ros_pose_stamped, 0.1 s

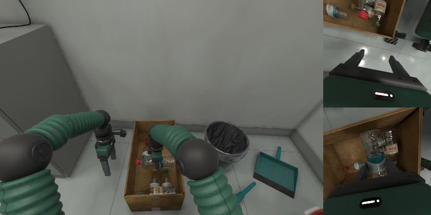R 515 33 301, 0 0 -100, -100 -3 0, 57. L 453 254 380, -27 -1 -96, -96 -3 27, 87. Base. Camera 116 3 1068, 74 1 -67, 2 -100 0
right_pose: {position: {x: 0.5151, y: 0.0327, z: 0.3009}, orientation: {x: -0.717, y: 0.697, z: 0.003, w: 0.000}}
right_gripper: {position: 0.0567}
left_pose: {position: {x: 0.4532, y: 0.2543, z: 0.3795}, orientation: {x: 0.712, y: -0.689, z: -0.096, w: 0.100}}
left_gripper: {position: 0.0868}
base: {forward: 0.0000, left: 0.0000, turn_left: 0.000}

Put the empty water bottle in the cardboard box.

right_pose: {position: {x: 0.5155, y: 0.0289, z: 0.2493}, orientation: {x: -0.717, y: 0.697, z: 0.002, w: 0.003}}
right_gripper: {position: 0.0549}
left_pose: {position: {x: 0.4532, y: 0.2543, z: 0.3794}, orientation: {x: 0.712, y: -0.689, z: -0.095, w: 0.099}}
base: {forward: 0.0001, left: 0.0001, turn_left: 0.000}
